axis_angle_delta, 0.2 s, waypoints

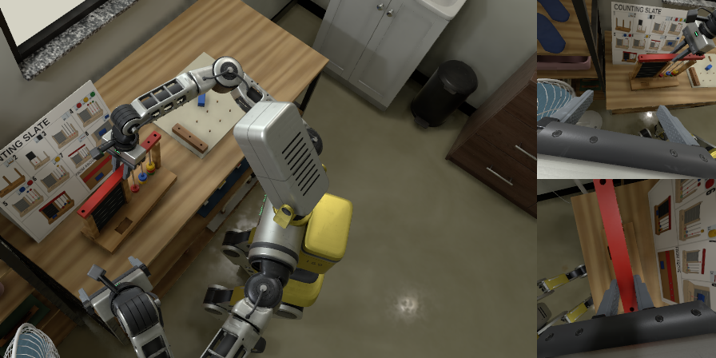R 517 -17 1032, 7 23 -97, 96 -29 0, 25. L 397 302 1186, 52 -37 -77, -58 -81 0, 110. Base. Camera 177 506 2232, -5 -47 -88, -95 -25 18

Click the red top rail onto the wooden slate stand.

right position: 0.0 -0.1 -0.6; gripper: 0.0
base: 0.0 0.0 0.0
